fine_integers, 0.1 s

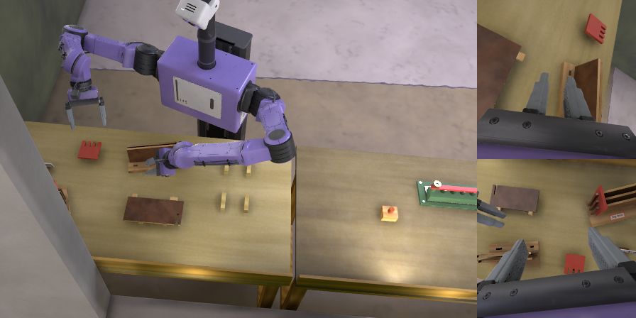R 432 -269 311, 43 29 -85, 61 -79 4, 94. L 411 -58 138, 9 -68 -73, -82 -47 33, 26. Base. Camera 1199 557 1666, -53 -18 -83, -41 91 6
43158,-26862,31061,-27385,-9436,-7872,9400,41091,-5789,13756,22060,-10970,5510,2623,0,0,0

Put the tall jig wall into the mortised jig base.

43204,-26793,31043,-27395,-9441,-7852,9400,46022,-3203,12654,20982,-9829,3964,2623,-21,0,-3
